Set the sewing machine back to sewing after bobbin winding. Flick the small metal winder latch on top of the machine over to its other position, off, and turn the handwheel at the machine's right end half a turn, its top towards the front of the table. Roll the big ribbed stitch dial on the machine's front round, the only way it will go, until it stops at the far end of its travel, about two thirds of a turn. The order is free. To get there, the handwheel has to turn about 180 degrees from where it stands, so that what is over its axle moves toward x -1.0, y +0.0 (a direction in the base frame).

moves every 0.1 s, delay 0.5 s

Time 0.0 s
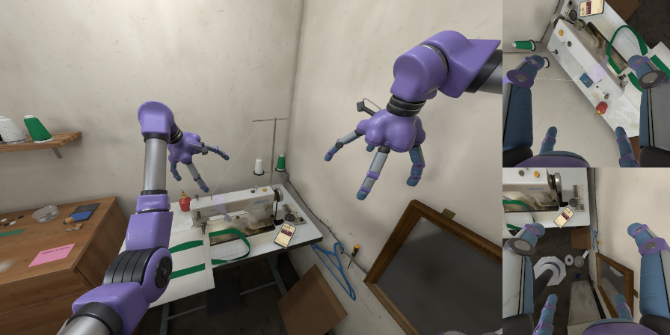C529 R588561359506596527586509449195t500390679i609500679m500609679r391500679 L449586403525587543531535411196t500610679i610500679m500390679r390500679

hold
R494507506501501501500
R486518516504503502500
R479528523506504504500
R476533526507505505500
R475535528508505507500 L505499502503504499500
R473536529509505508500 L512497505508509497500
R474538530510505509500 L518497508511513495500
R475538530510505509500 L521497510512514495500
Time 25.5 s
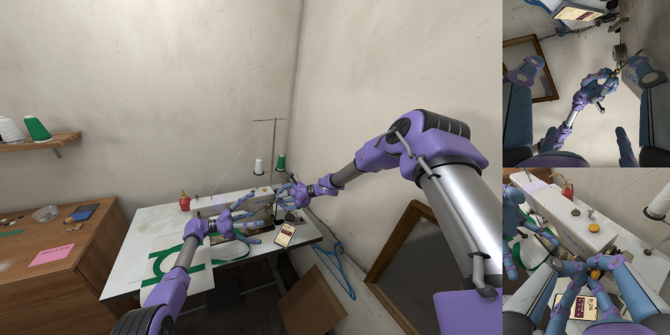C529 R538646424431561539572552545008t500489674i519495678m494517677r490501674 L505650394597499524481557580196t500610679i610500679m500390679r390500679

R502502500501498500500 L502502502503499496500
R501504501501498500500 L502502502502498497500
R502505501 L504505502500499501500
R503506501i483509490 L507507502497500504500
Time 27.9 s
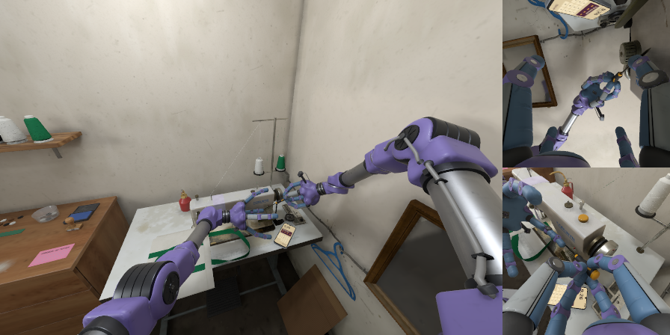C529 R549645426429560538570551549008t500489675i519497678m492517677r490501674 L519646400598506520481559578196t500610679i610500679m500390679r390500679

Rt500504498i484507491m510485492r507499496
Ri483507490m510484491r508499495
R498501499 L498501499
R488505497500498500500r507499496 L487508497503498497500
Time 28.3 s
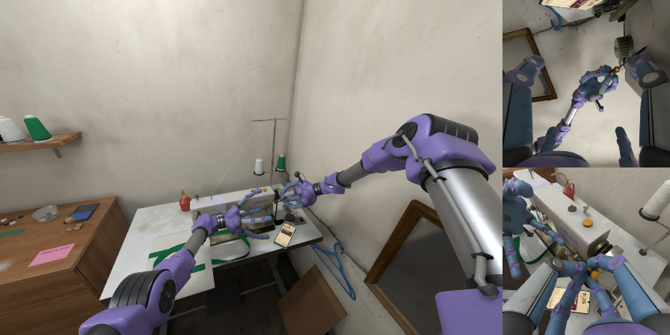C529 R545645426430560538570551550009t500489674i519497678m493517677r490501674 L515647398597495523484556582196t500610679i610500679m500390679r390500679

R480510495500497500500t500503498i484507491m510485492 L477515494505496494500
R485511496 L484515496502496497500
R497509498500499500500m510486492r506499496 L499511500498499502500
R503506501 L509506503497500505500
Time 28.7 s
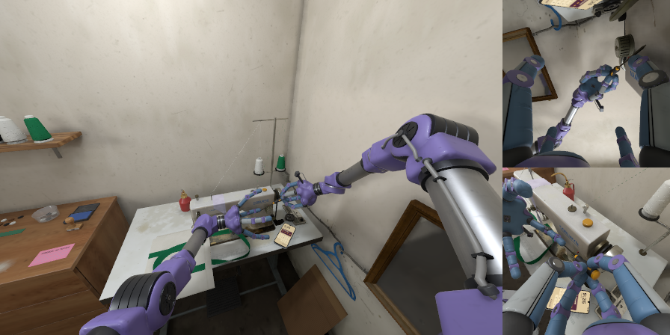C529 R545645426429560538570551550008t500489675i519497678m493517677r490501674 L515647398597495523484556582196t500610679i610500679m500390679r390500679

R503505502 L508506504497501506500
R502504501i484506491m511485492r507499496 L507506502496501506500
R504502501 L508503500496502505500
R506500502 L508499501497502504500
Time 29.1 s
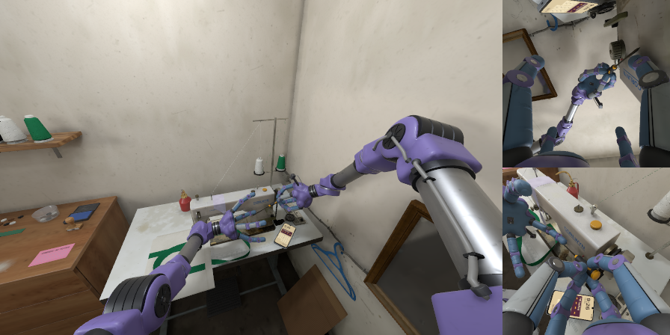C529 R540649424429560536569551551009t500489675i519497678m493517677r490501674 L509652397596490527483554583196t500610679i610500679m500390679r390500679

R509498502i483510491m509486492 L510495501497503504500
R511496502 L512493502496503504500t500501500
R512495502m508486492 L512491502495503504500
R512495502499500499500 L513492500496503502500t500502500
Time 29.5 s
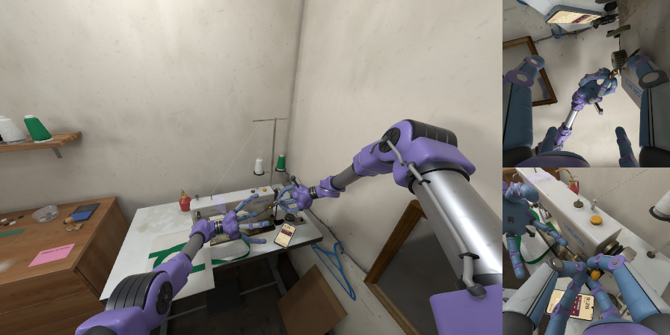C529 R541651425428560535568551552008t500489675i519494678m495517677r490501673 L512654398597500525479556580196t500609679i610500679m500390679r390500679

R512494502i484510491 L513493499
R511494502 L512494499t500503499
R511495502 L511494499498502499500
R507494501 L505492499
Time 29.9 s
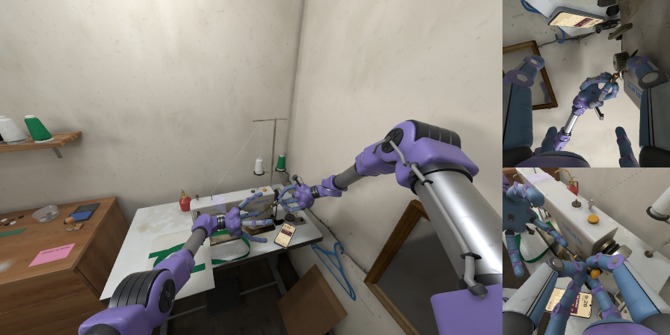C529 R544649426428560535568551552008t500489675i519494678m495517677r490501673 L515652400597506523478557579196t500608679i610500679m500390679r390500679

R500494500 L497491498499502498500t500503499
R492496498 L488496495503500493500t500503499
R486498497 L482500492507498488500t500500499
R489500498 L487503493505498490500t500499500
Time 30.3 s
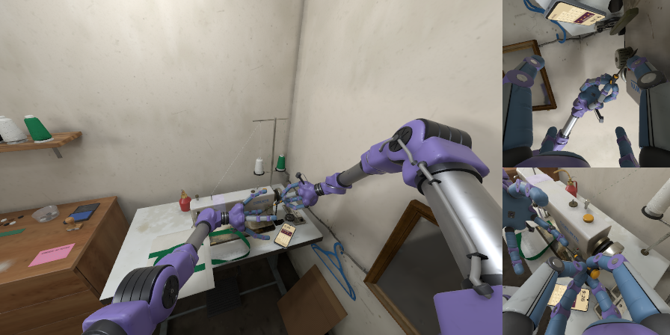C529 R548647426429561535569551552009t500489675i519495678m494517677r490501673 L519649401597509522477558578196t500609679i610500679m500390679r390500679

hold
L500499499t500499501
L500500499500500500500
Ri484510491
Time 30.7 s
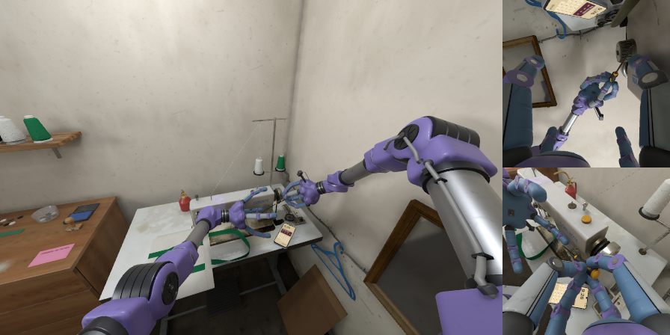C529 R547645426429561535569551551009t500489675i519495678m494517677r490501673 L517647400598502521481557580196t500612678i610500679m500390679r390500679

hold
hold
hold
R489507498499502501500 L489509496502498497500
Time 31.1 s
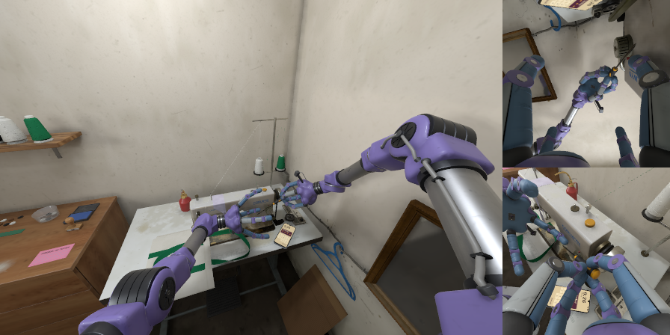C529 R545645425429561535569551551009t500489675i519495678m494517677r490501673 L515647399597495523484556581196t500610679i610500679m500390679r390500679

R480514496497503502500 L479517491504496495500
R484514496497503501500 L483518493502497497500
R496509499 L498510499499499502500
R503505501 L507504503498500504500
R503504501 L507506502497501505500
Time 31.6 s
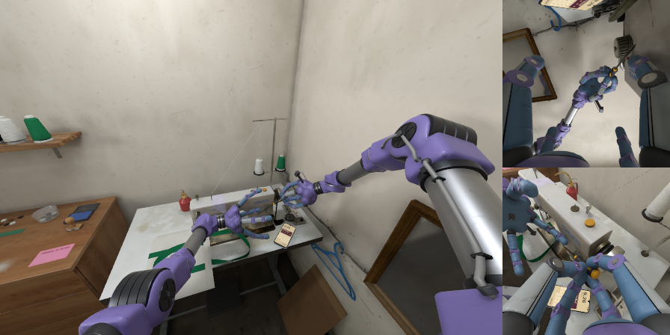C529 R545645425429561535569551551009t500489675i519495678m494517677r490501673 L514647399597495523484555582196t500610679i610500679m500390679r390500679

R502504501 L505505502497501505500
R503503501 L506504500497502504500
R502502501 L505503499
Rm508485491 L504503498498501501500
